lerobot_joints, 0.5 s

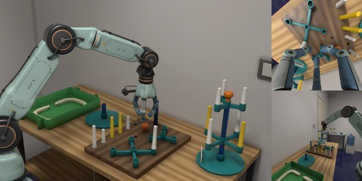R joints 51 25 82 10 68 -62, 347 -406 185, 2 2 -100, 99 14 2, 32, tips 0 -24 147, 20 12 146, -21 12 147. Torso joints 214. Base. Camera -902 -734 821, 89 26 -38, 29 -96 2
{"j1.pos": 50.6, "j2.pos": 24.8, "j3.pos": 81.7, "j4.pos": 10.2, "j5.pos": 67.9, "j6.pos": -61.9, "grip.pos": 23, "thumb_x.pos": 0.0, "thumb_y.pos": -24.0, "thumb_z.pos": 146.5, "index_x.pos": 20.5, "index_y.pos": 11.7, "index_z.pos": 146.4, "middle_x.pos": -21.1, "middle_y.pos": 12.3, "middle_z.pos": 146.8, "t1.pos": 214.0, "forward.pos": 0.0, "left.pos": 0.0, "turn_left.pos": 0.0}

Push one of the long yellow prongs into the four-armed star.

{"j1.pos": 37.2, "j2.pos": 20.9, "j3.pos": 86.3, "j4.pos": 7.8, "j5.pos": 65.0, "j6.pos": -49.6, "grip.pos": 22, "thumb_x.pos": 0.0, "thumb_y.pos": -24.5, "thumb_z.pos": 146.2, "index_x.pos": 20.9, "index_y.pos": 12.2, "index_z.pos": 146.2, "middle_x.pos": -21.2, "middle_y.pos": 12.7, "middle_z.pos": 146.1, "t1.pos": 214.0, "forward.pos": -0.2, "left.pos": 0.0, "turn_left.pos": 0.0}
